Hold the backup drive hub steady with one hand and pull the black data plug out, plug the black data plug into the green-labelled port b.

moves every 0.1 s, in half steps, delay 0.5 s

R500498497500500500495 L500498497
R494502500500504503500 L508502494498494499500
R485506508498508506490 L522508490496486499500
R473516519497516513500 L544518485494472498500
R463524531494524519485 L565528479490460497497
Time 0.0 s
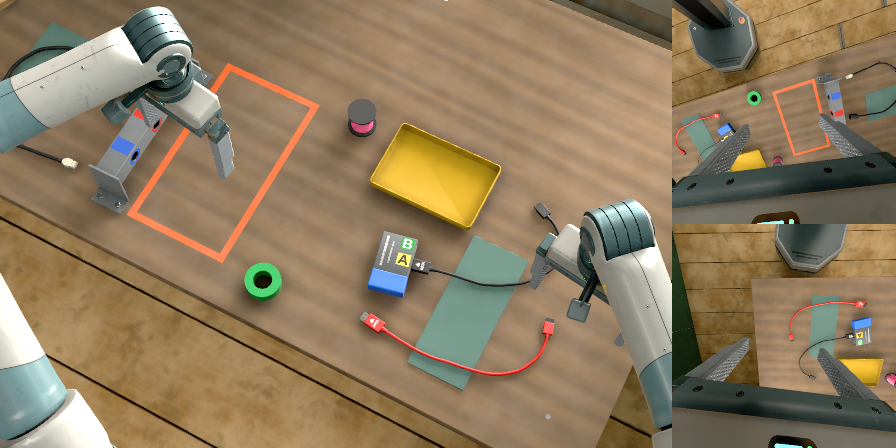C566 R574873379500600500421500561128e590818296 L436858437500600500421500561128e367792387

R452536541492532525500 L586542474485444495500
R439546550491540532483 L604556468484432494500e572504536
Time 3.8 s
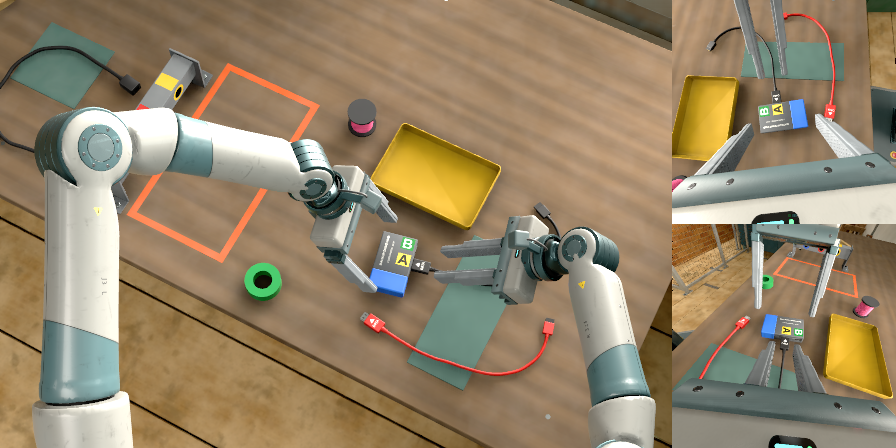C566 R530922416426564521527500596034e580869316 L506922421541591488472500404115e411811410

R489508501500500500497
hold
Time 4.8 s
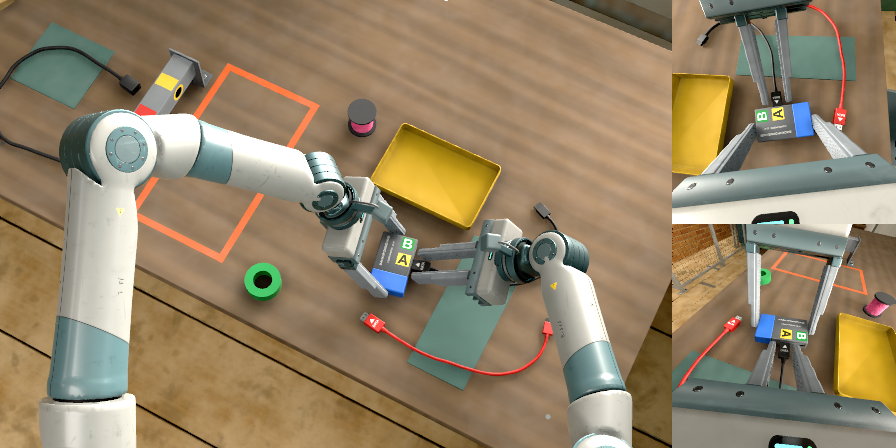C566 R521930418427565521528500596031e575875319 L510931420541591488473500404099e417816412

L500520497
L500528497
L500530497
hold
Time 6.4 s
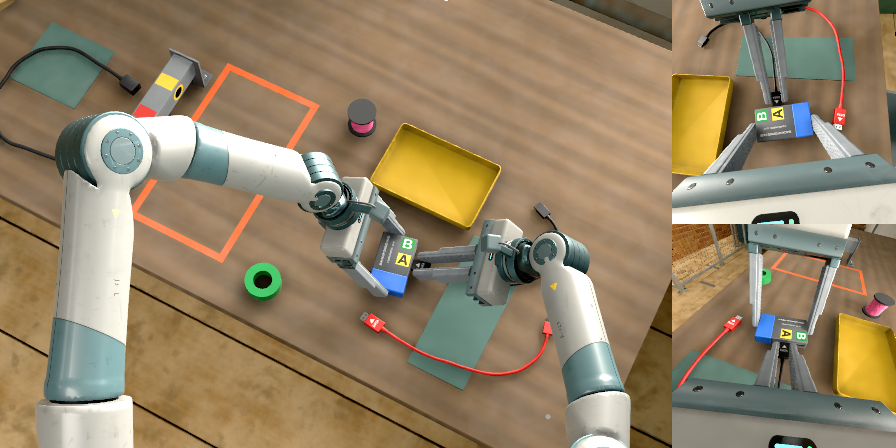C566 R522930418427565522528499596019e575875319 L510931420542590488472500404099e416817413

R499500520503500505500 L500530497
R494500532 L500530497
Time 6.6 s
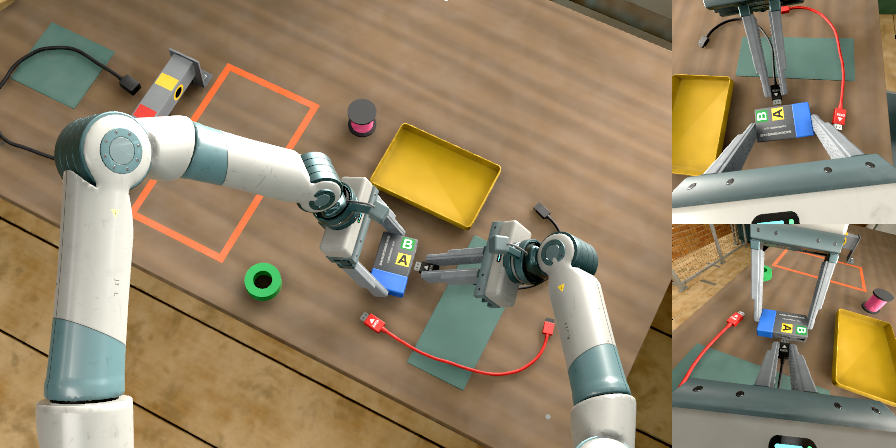C566 R526930417428566521528500596019e576874318 L510931420542590488472500404099e416818413

R494500537
R493498533
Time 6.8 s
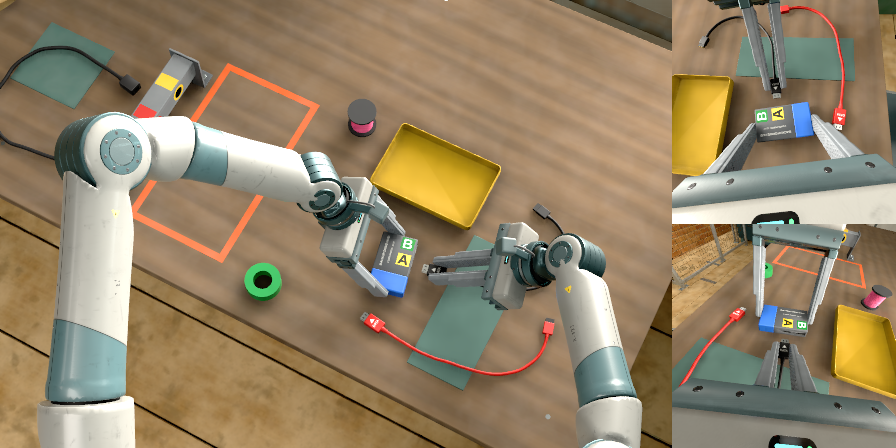C566 R528930416428566521528500596019e577874318 L510931420542590488472500404099e416818413

R495498525
R498500514 L498530499
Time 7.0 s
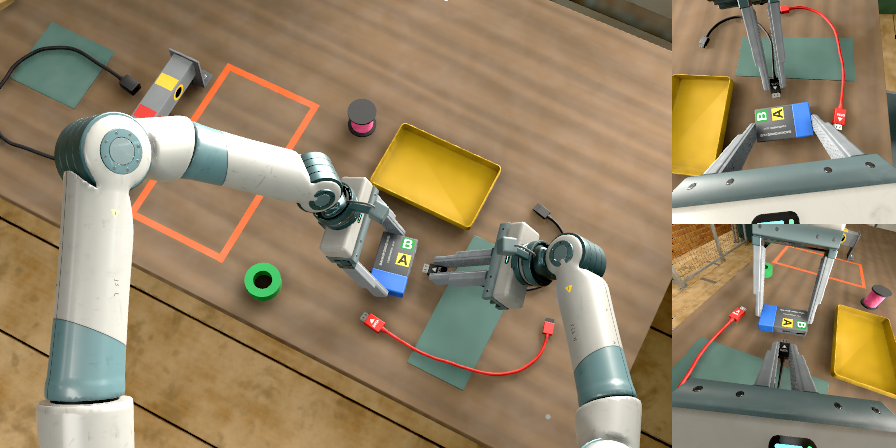C566 R528930417428566521528500596019e576874318 L510931420542590488472500404099e416818413

hold
hold
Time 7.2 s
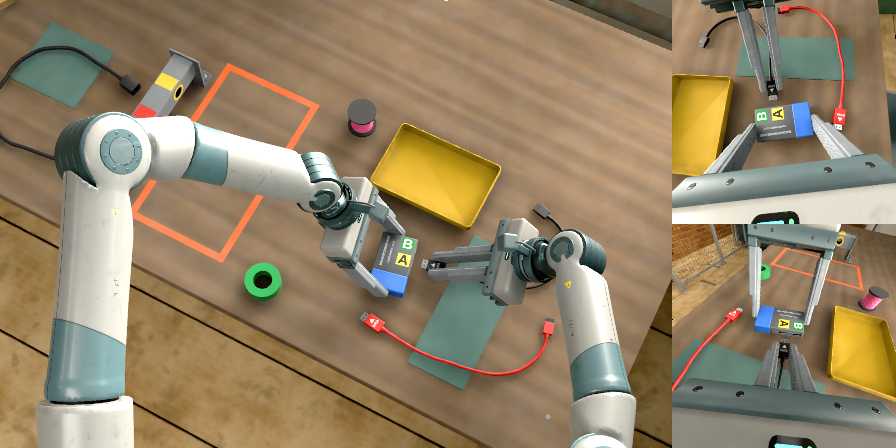C566 R528930419427565521527499596019e573875321 L510931420542590488472500404099e416818413

hold
L500530497
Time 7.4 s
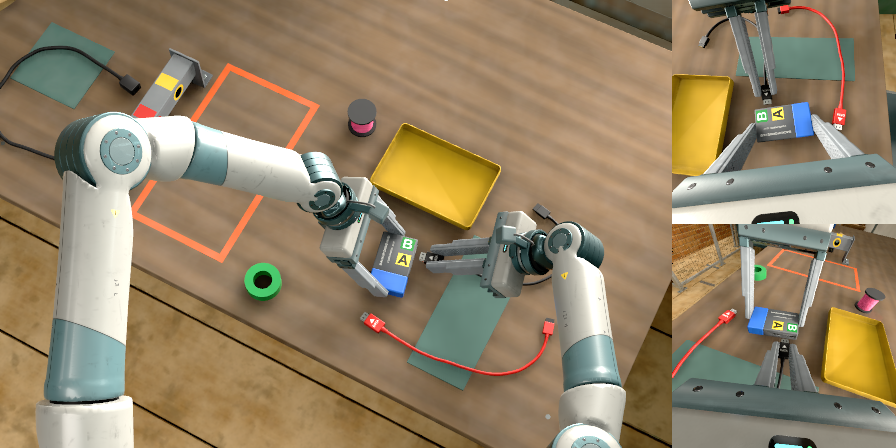C566 R527930422427564521527499596019e569875324 L510931420542590488472500404099e416818413

hold
hold
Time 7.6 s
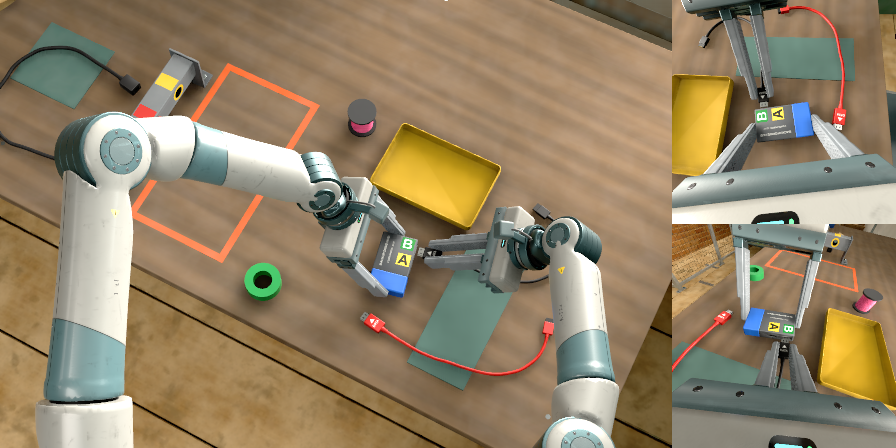C566 R527930424427565522528499596019e567874326 L510931420542590488472500404099e416818413

hold
hold
hold
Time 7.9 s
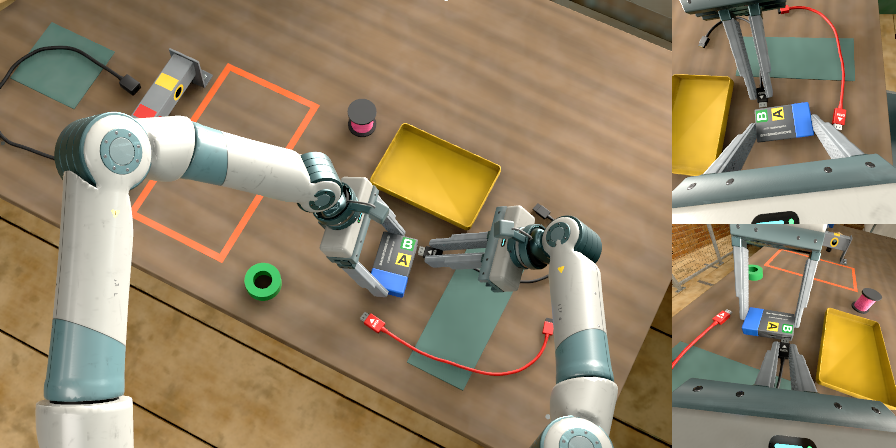C566 R527930424427565522528499596019e567874326 L510931420542590488472500404099e416818413

R503500500
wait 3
R502500501499498502500
R500500503
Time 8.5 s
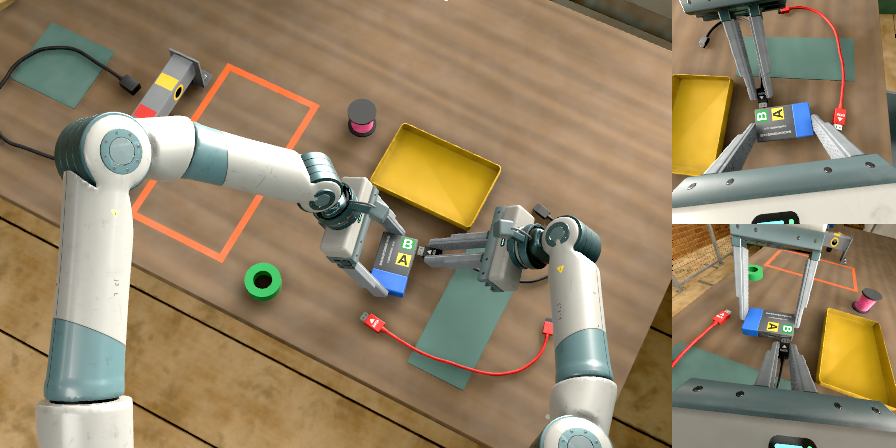C566 R527930424427565522528499596019e566875326 L510931420542590488472500404099e416818413

R497500503
R496500502
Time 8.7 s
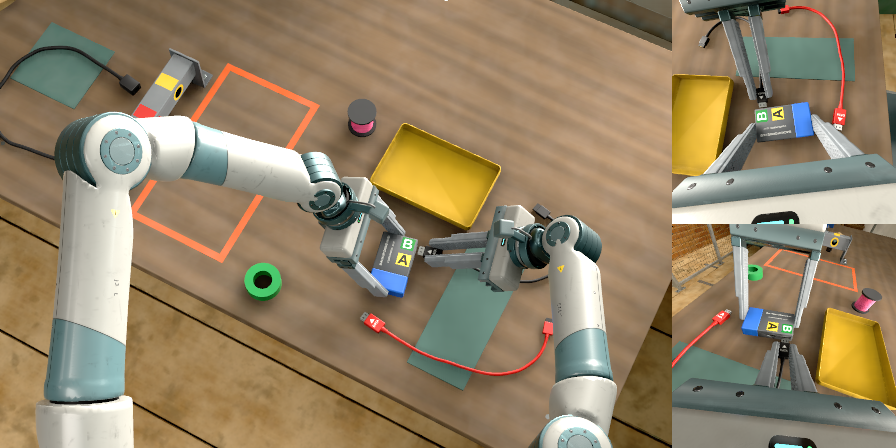C566 R527930424427565522528499596019e566874326 L510931420542590488472500404099e416818413

R492500501
R490500502
R487500502
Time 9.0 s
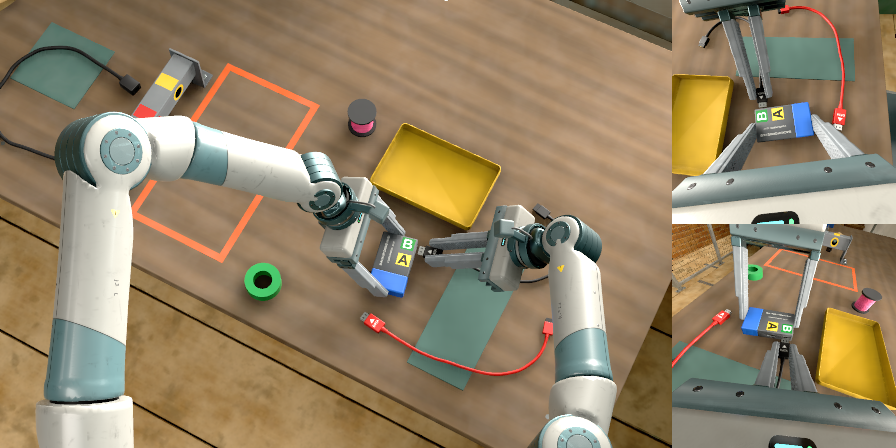C566 R527930424427564521527499596019e566874326 L510931420542590488473500404099e416818413

R483500504 L503530497
R478500505 L504530495
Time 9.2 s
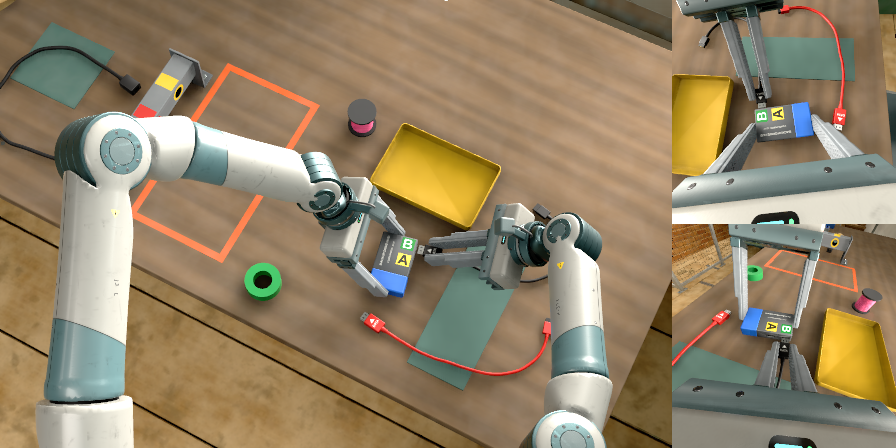C566 R527930425426564521527500596019e564874328 L510931420542590488473500404099e416818413

R471500506 L507530495
R465500507
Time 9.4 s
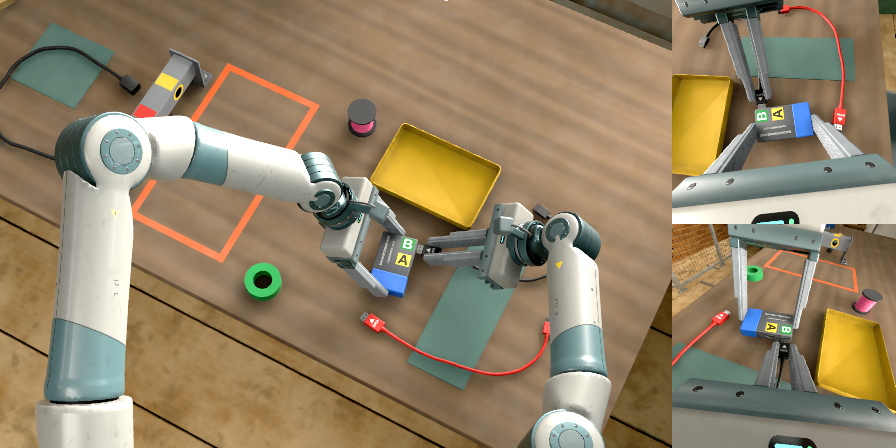C566 R526930425426564521527500596019e564874328 L510931420542590488473500404099e416818413

R461502509 L508530494
R460502510
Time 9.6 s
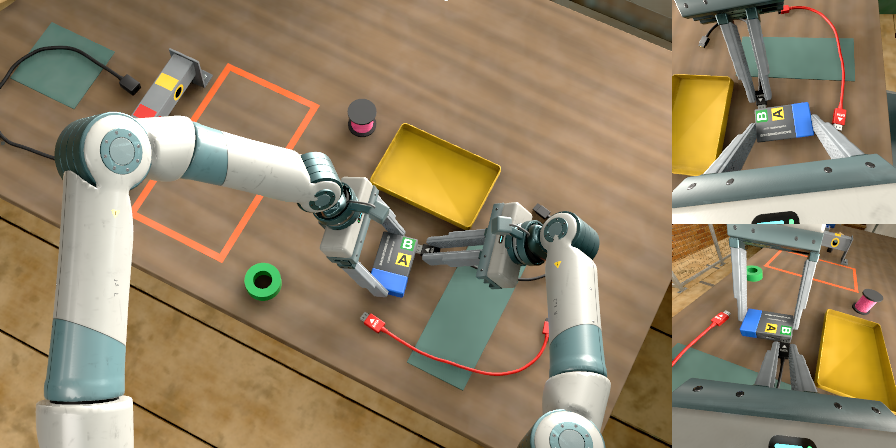C566 R526930425426565521527500596019e564874328 L510931420542590488473500404099e416818413

R459502507
R459502507
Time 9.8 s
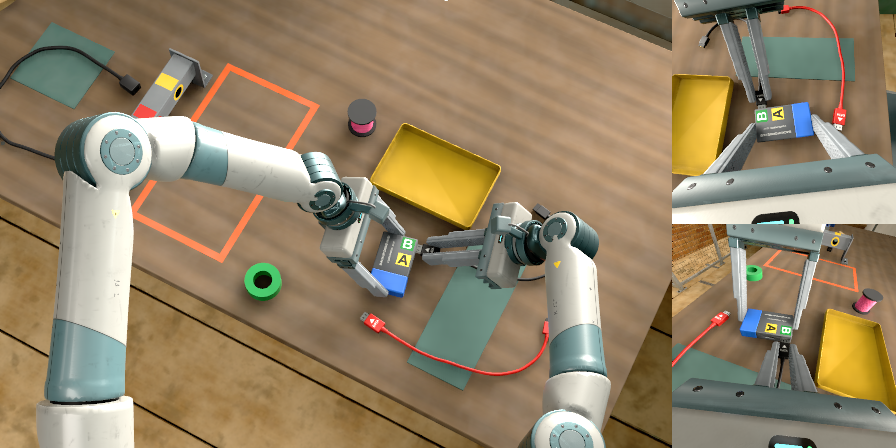C566 R526930425427565521527500596019e564874328 L510931420542590488473500404099e416818413

R462502507
R470502504 L508530494
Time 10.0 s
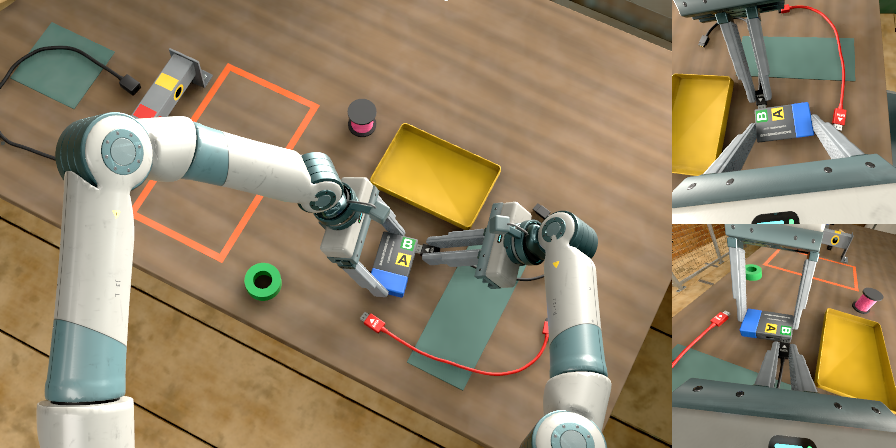C566 R526930425428566521528500596019e564874328 L510931420542590488473500404099e416817413

R480502502 L507528495
R489502501502496504500 L501524496
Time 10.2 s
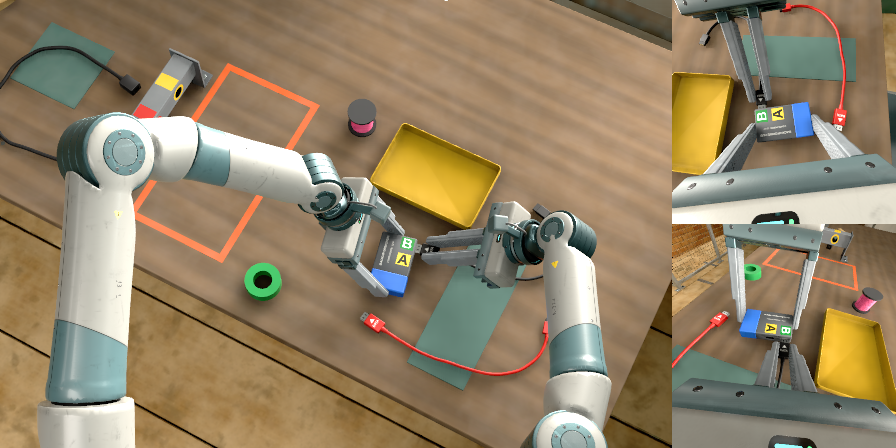C566 R525930425428566521528500596019e564874328 L510931420542590489474500403099e417817413

R496502499 L497518497
R497500497
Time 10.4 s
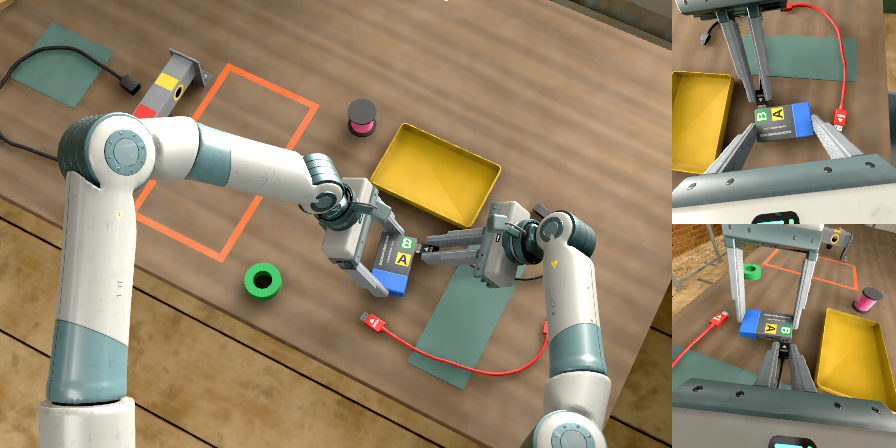C566 R525930425428566521528500596019e564874328 L510931420541590489475500403099e417816413

hold
R497500497500500500500 L496518499
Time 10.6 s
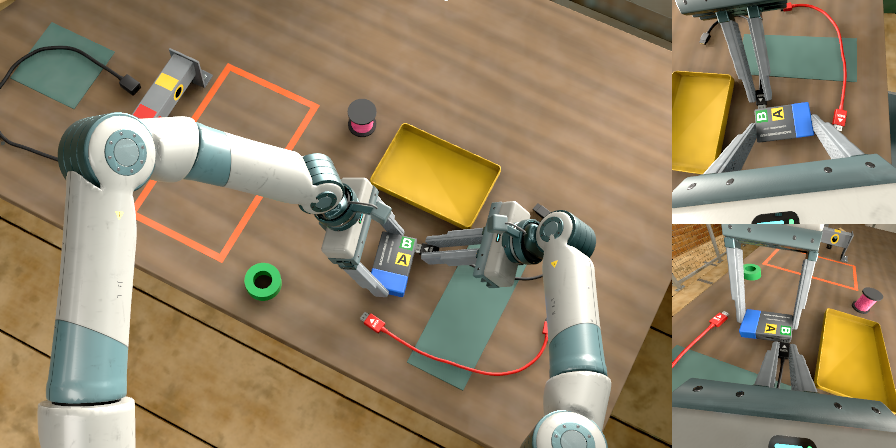C566 R525930425428566521528500596019e564874328 L510931420541590489475500403099e417816413

hold
hold
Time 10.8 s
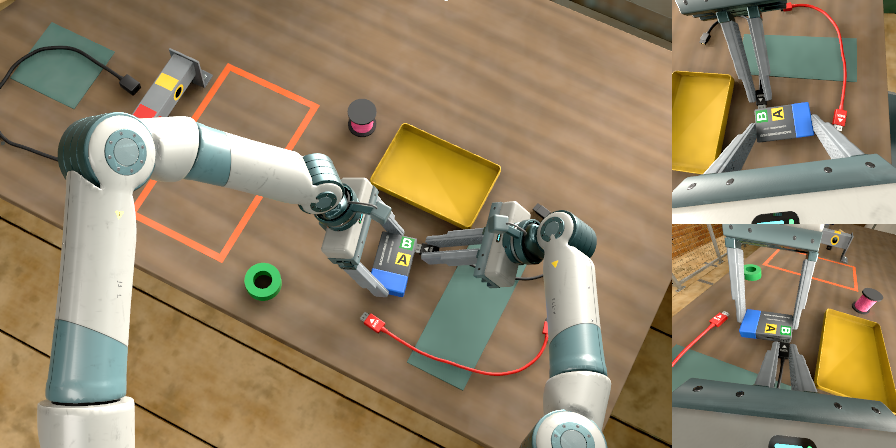C566 R525930425427566521527500596019e564874328 L510931420541590489475500403099e417816412

R500500497 L497524497
R504500495 L500528497
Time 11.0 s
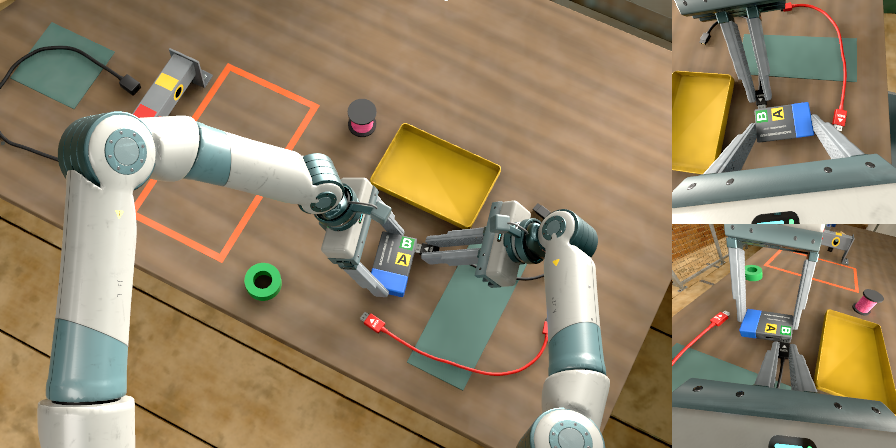C566 R525930426427565520526500596019e563874328 L510931420541590489475500403099e417816412

R507500495
R508500497 L500530497
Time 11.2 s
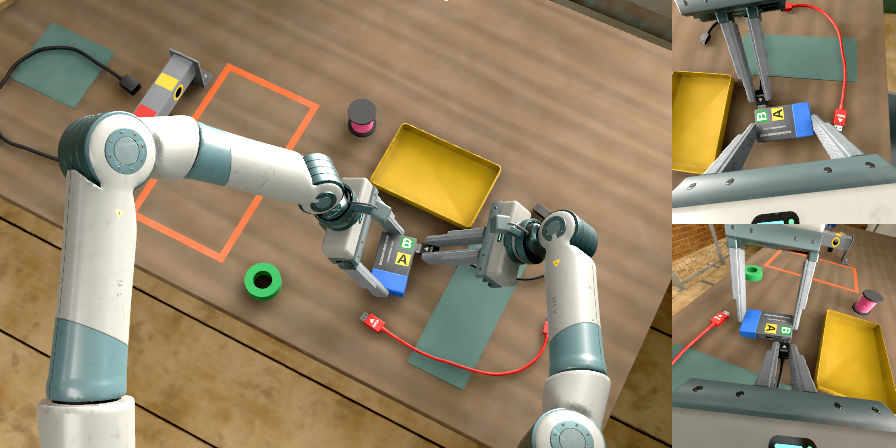C566 R525930426427565521527499596019e564874328 L510931420541590489475500403099e417816412

hold
R504502498
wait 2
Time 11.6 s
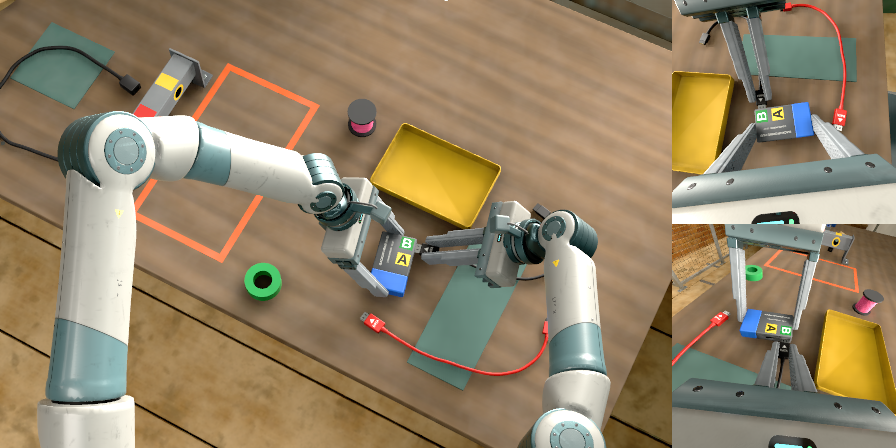C566 R525930425427565520526499596019e563874328 L510931420541590489474500403099e417816412

hold
hold
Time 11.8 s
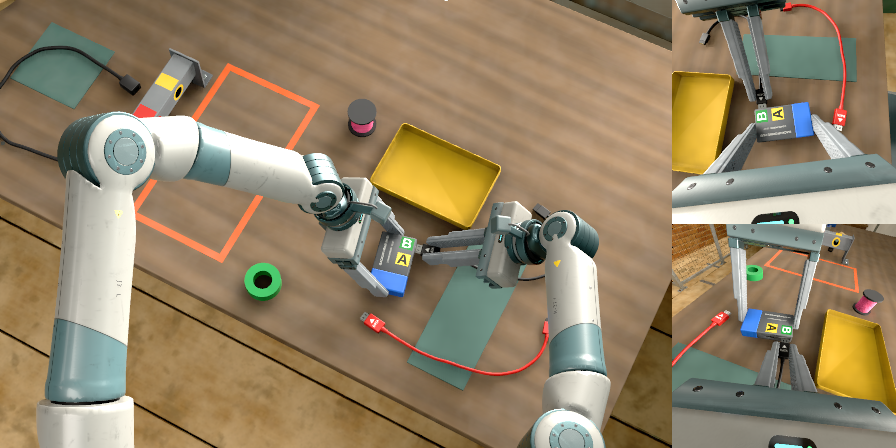C566 R526930425427565520526499596019e563874328 L510931420541590489474500403099e417816413

hold
hold
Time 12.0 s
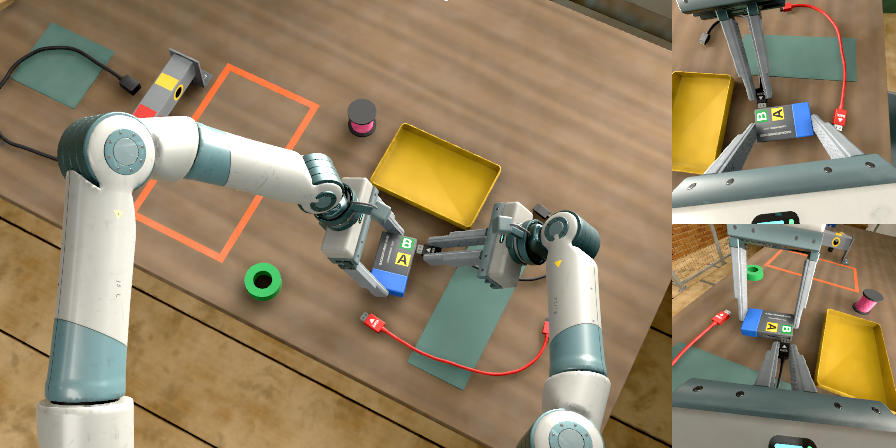C566 R526930425427565520526500596019e563874328 L510931420542590489474500403099e417816413

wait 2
R500500500500498500500
hold
R497498500500498500500
R494498500
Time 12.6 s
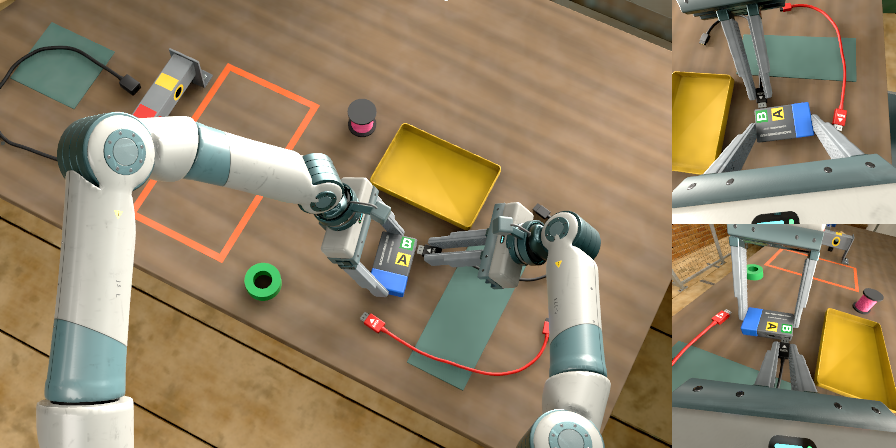C566 R526930425427565520526500596019e563874328 L510931420542590489474500403099e417816413

R493500502
R490500502 L501530496
R487502502
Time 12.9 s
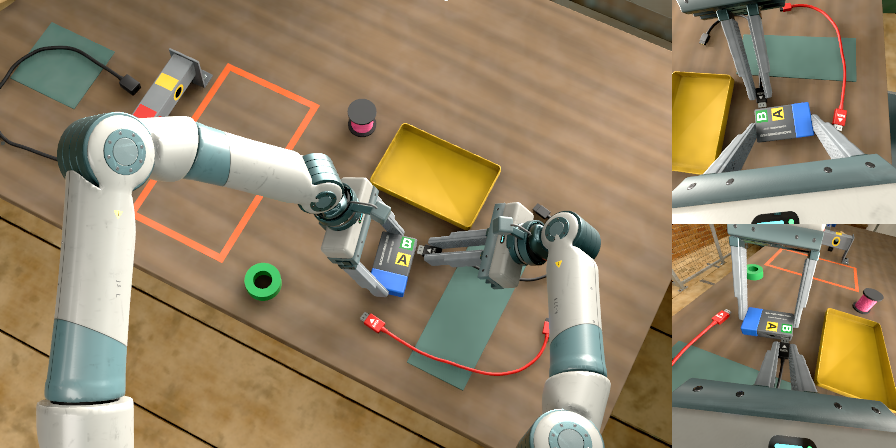C566 R527930425427565520526500597019e563874328 L510931420542590489474500403099e417816413

R485500503 L504530495
R479500503
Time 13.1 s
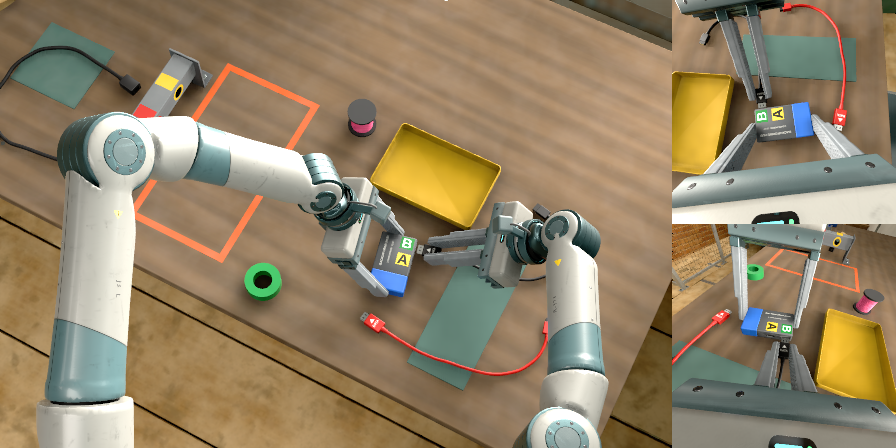C566 R526930425427565520526499597019e562874329 L510931420542590489474500403099e417816413

R474500506 L507530495
R472500505
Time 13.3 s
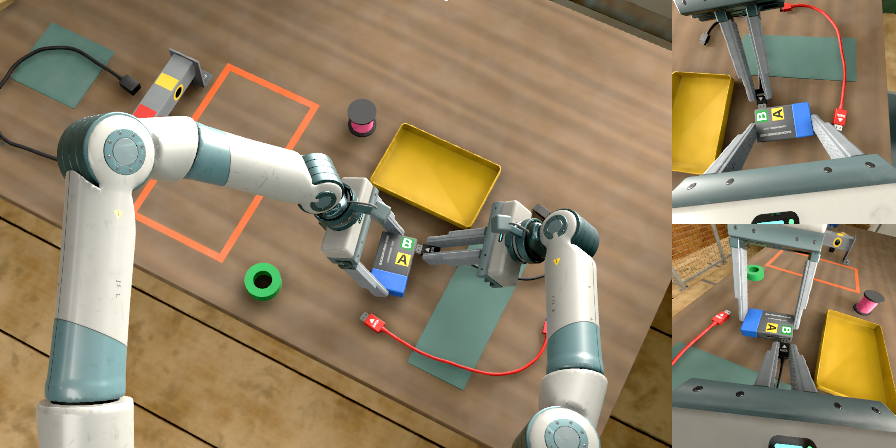C566 R526930425427565520525499597019e562874329 L510931420542590489474500403099e417817413

R468500507 L508530494
R468500507
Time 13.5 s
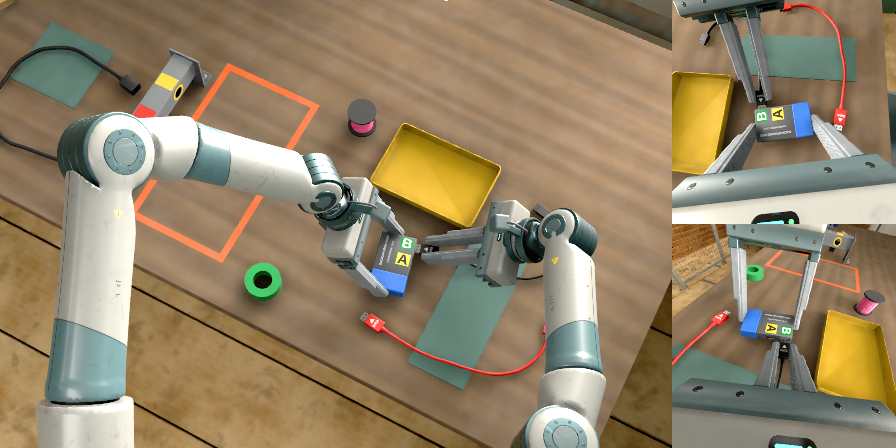C566 R525930425427565520525500597019e562874329 L510931420542590489474500403099e417817413

hold
R475500505
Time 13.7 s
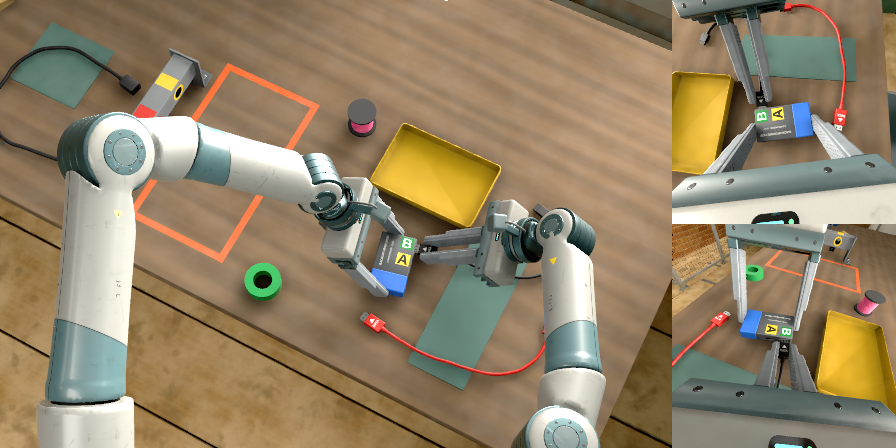C566 R525930425427566520526500597019e562874329 L510931420542590489474500403099e417817413

hold
R485500503 L507530495
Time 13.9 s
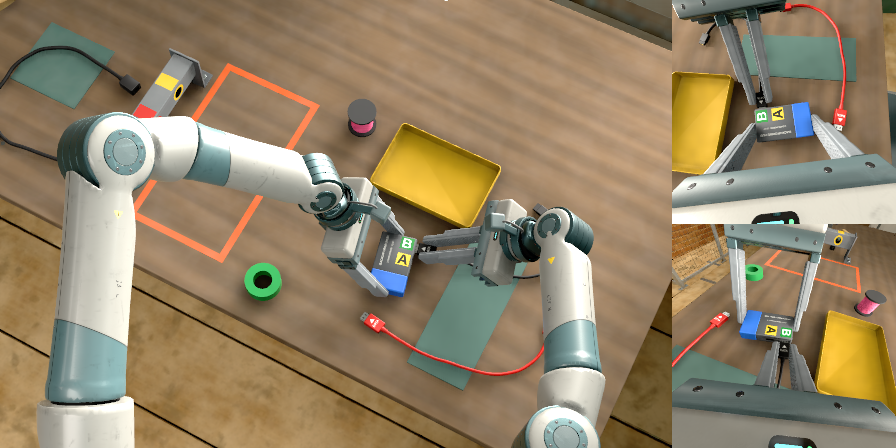C566 R524930426428566519526500597019e562873329 L510931420542590489474500403099e417817413

R494500500 L504528495
R504500498 L501524496
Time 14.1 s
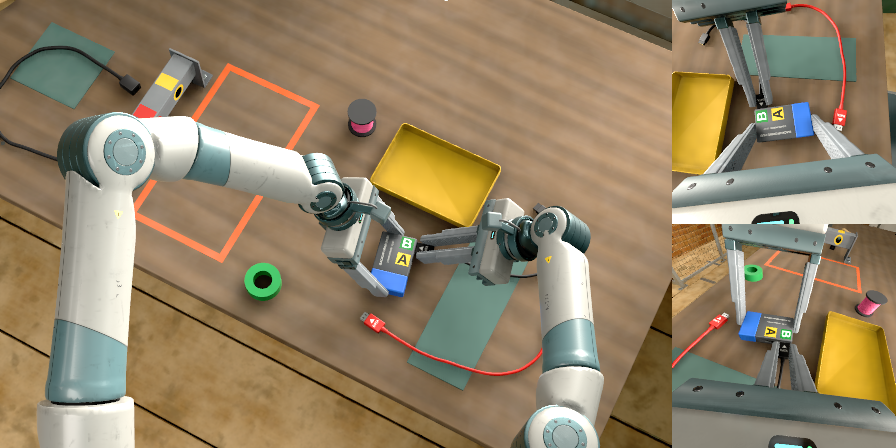C566 R523930426428567519526500597019e562873329 L510931420542590489474500403099e417817413

R511500496502498501500 L497518497
R511500496500500500500
hold
L496518499
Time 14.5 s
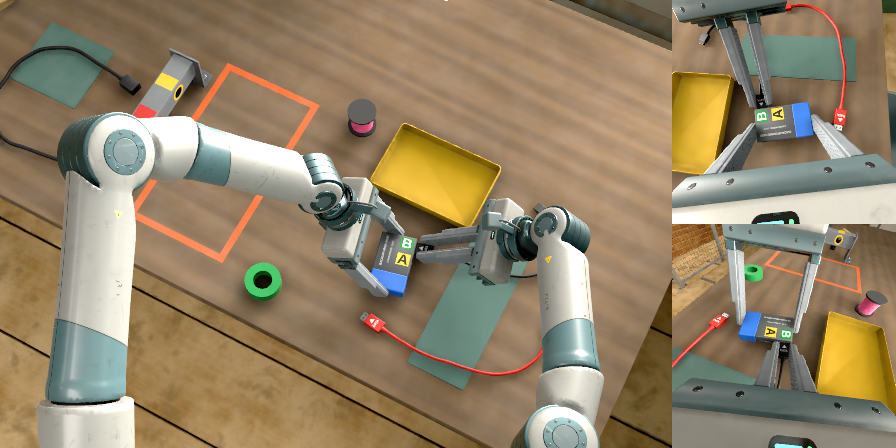C566 R523930426428567519526500597019e561873329 L510931420542590489474500403099e417817413

hold
hold
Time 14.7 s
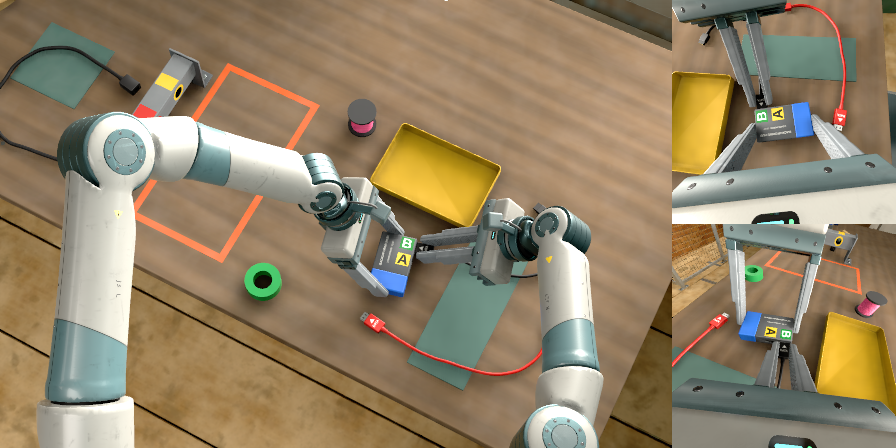C566 R523930426427566519525500597019e561874329 L510931420542590489474500403099e417816413

R507500498 L497510497
R503500500 L498502499500500500500
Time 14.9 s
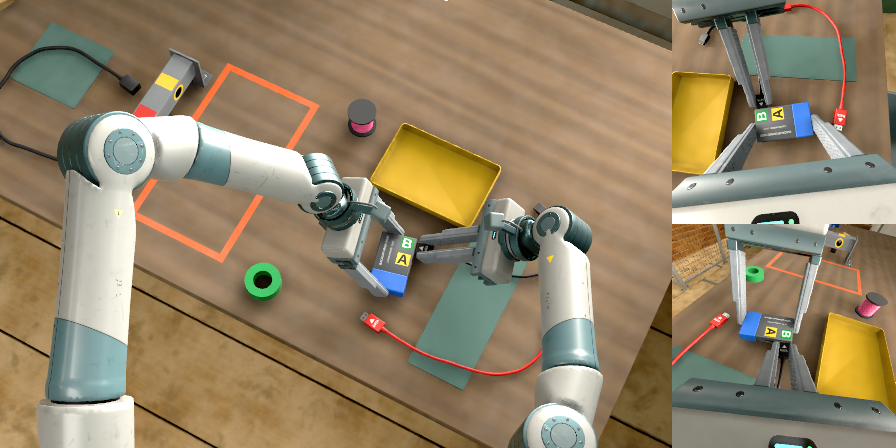C566 R523930426427565519524500597019e561874330 L510931420542590489474500403099e417816412

L498500499
R501500498501500498511 L500498497500500500517
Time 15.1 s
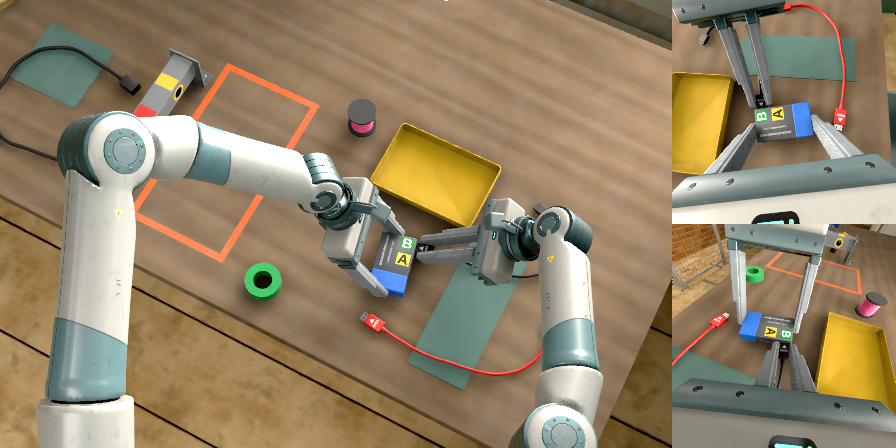C566 R523930426427565519525500597019e561874330 L510931420541590489474500404099e417816413

R501500498
hold
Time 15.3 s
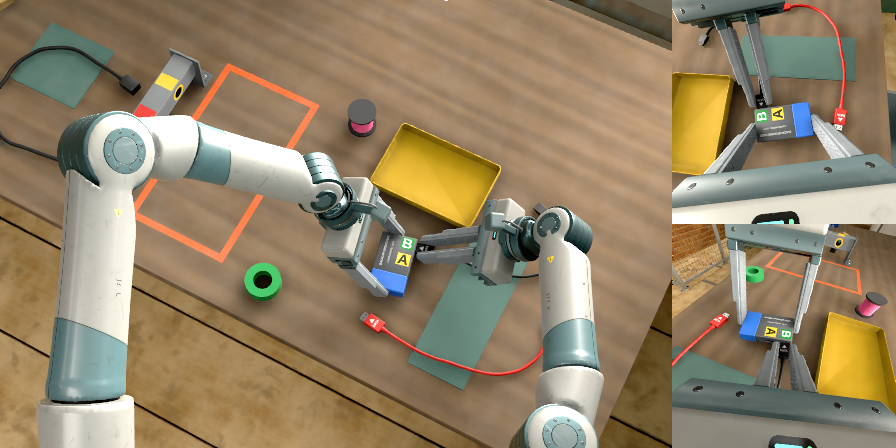C566 R523930426427565519525500597019e561874329 L510931420541590488473500404099e417816413

hold
R500494494 L498494496
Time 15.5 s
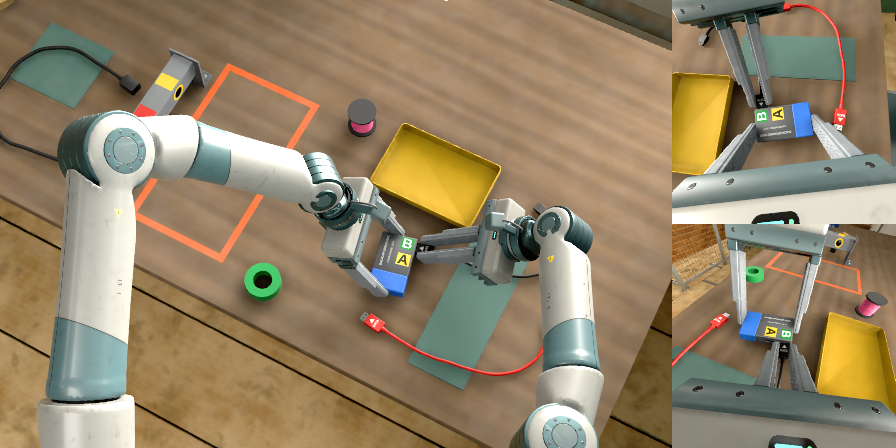C566 R523930426426565519525500597019e561874329 L510931420541590488473500404099e417816413

R508484491 L493484499
R518468489 L486468501
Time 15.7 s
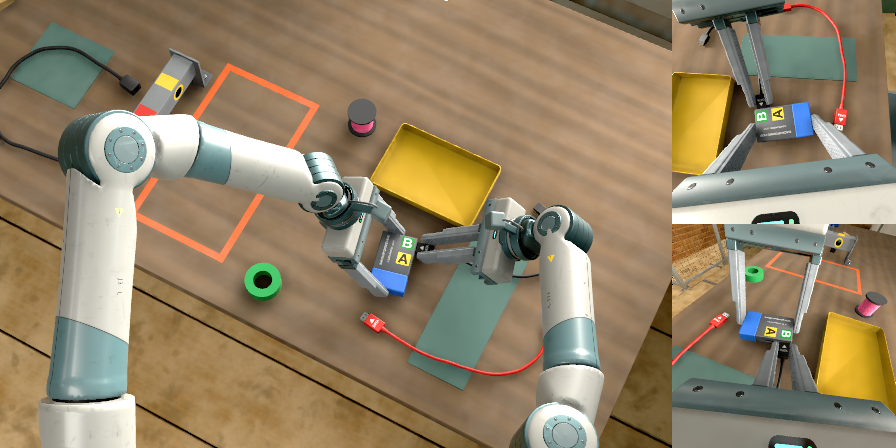C566 R524930426427565519525500597030e561874329 L510931420541590488474500404115e417816412

R531448482 L478446505
R538430477 L472426505
